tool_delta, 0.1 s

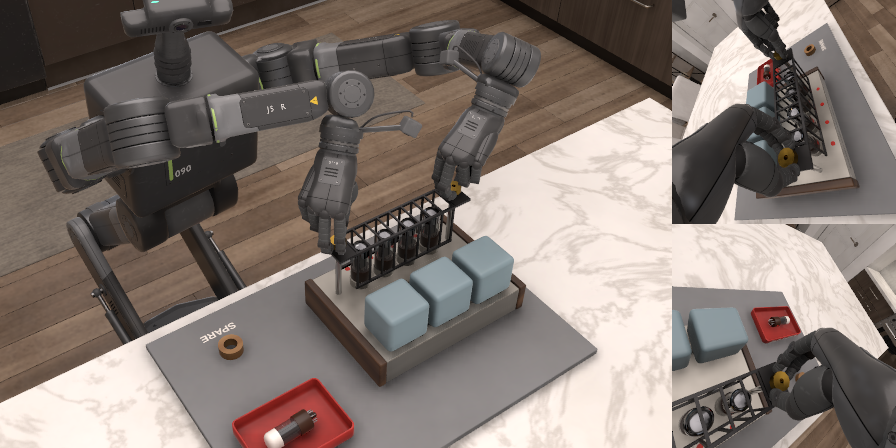R -1 889 941, 0 100 0, -28 0 -96, 17, tips 14 30 124, 24 62 126, 5 62 125, -10 41 57, -22 41 51. L 189 890 1069, 0 100 0, 64 0 77, 17, tips 17 -30 124, 24 -62 125, 6 -62 125, -10 -41 57, -22 -41 52. Base. Camera 1076, 0 67 74, 100 1 0

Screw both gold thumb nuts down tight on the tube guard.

R501500500500500515485t504521493i498488496m500491496r499501499l500500500 L499499501500500515485t500480494i498511496m500510496r500500500l500499498 B500500500
